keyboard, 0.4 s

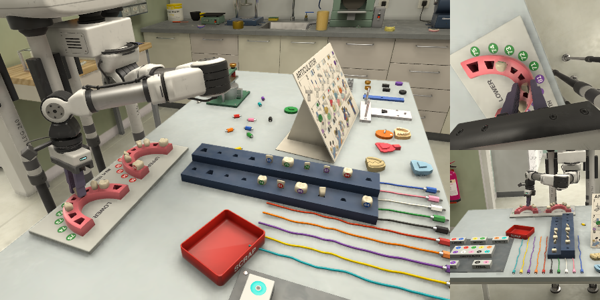R -408 478 621, -7 99 -12, -83 1 56, 23. Base. Camera 531, -3 52 86, 100 5 0

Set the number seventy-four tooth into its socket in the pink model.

> d6 r30 q2 z12
